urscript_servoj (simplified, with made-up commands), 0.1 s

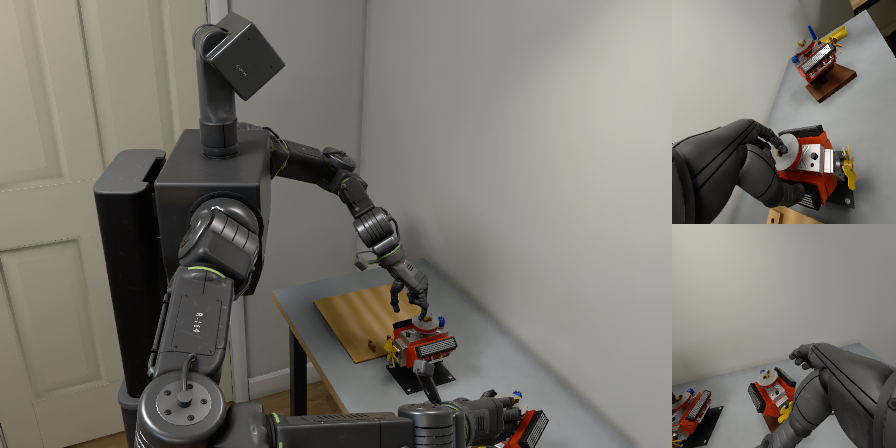R joints -38 79 25 108 134 -35 -1, 448 -329 274, 2 81 -58, 100 -1 1, 81, tips 12 -21 97, 17 101 98, 3 101 98, -11 101 96, -23 96 79. L joints 56 47 -83 128 30 -68 58, 423 74 161, 1 0 -100, -88 47 -1, 27, tips 13 -12 104, 15 -68 105, 5 -37 62, -8 -34 55, -18 -33 50. Torso joints 816. Base. Camera 206 -1035 940, 4 89 -45, 100 -4 2
right: servoj([-0.6597, 1.3819, 0.4325, 1.8851, 2.3341, -0.6177, -0.0153])
right: rq_move(0)
right: set_thumb([0.012, -0.021, 0.097])
right: set_index([0.017, 0.101, 0.098])
right: set_middle([0.003, 0.101, 0.098])
right: set_ring([-0.011, 0.101, 0.096])
right: set_little([-0.023, 0.096, 0.079])
left: servoj([0.9783, 0.8178, -1.4416, 2.2363, 0.5239, -1.1881, 1.0045])
left: rq_move(168)
left: set_thumb([0.013, -0.012, 0.104])
left: set_index([0.015, -0.068, 0.105])
left: set_middle([0.005, -0.037, 0.062])
left: set_ring([-0.008, -0.034, 0.055])
left: set_little([-0.018, -0.033, 0.050])
set_torso([0.816])
set_base([0.000, 0.000, 0.0000])

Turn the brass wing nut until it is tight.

right: servoj([-0.6568, 1.3872, 0.4267, 1.8848, 2.3374, -0.6134, -0.0158])
right: set_thumb([0.012, -0.021, 0.098])
right: set_index([0.017, 0.100, 0.098])
right: set_middle([0.003, 0.100, 0.099])
right: set_ring([-0.011, 0.101, 0.095])
right: set_little([-0.024, 0.098, 0.078])
left: servoj([0.9876, 0.8377, -1.4345, 2.2093, 0.5524, -1.1530, 0.9729])
left: rq_move(173)
left: set_thumb([0.013, -0.013, 0.104])
left: set_index([0.014, -0.065, 0.105])
set_base([0.000, 0.000, 0.0004])
